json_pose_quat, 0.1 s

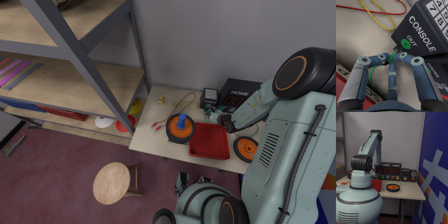R 487 24 824, 63 28 -72, 42 -91 0, 13, tips 0 -15 146, 11 6 145, -13 9 146. Base. Camera 39 224 1506, 51 10 -86, 20 -98 0
{"arm": {"position": [0.487, 0.024, 0.824], "rotation": [0.077, -0.906, -0.198, -0.365], "gripper": 0.013, "thumb": [0.000, -0.015, 0.146], "index": [0.011, 0.006, 0.145], "middle": [-0.013, 0.009, 0.146]}, "base": [0.000, 0.000, 0.000]}

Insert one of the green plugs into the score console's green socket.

{"arm": {"position": [0.490, 0.025, 0.824], "rotation": [0.075, -0.909, -0.192, -0.362], "gripper": 0.009, "thumb": [0.000, -0.013, 0.145], "middle": [-0.012, 0.007, 0.145]}}
